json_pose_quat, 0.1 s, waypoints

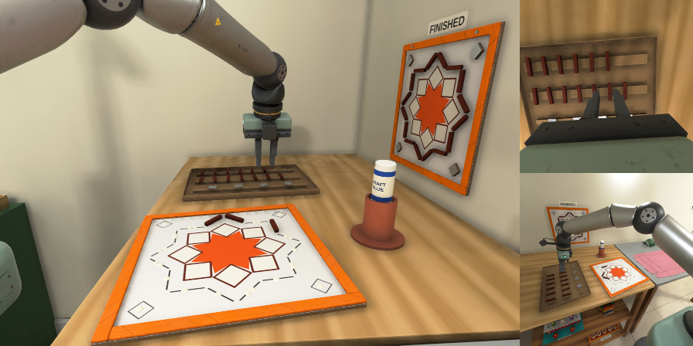R 542 498 836, -2 23 -97, 100 10 0, 24. Base. Camera 492 -230 1024, 5 96 -29, 100 -5 -1
{"arm": {"position": [0.542, 0.498, 0.836], "rotation": [0.085, -0.667, -0.737, -0.077], "gripper": 0.024}, "base": [0.000, 0.000, 0.000]}

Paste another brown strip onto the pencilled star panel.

{"arm": {"position": [0.543, 0.560, 0.824], "rotation": [0.085, -0.667, -0.736, -0.078]}}
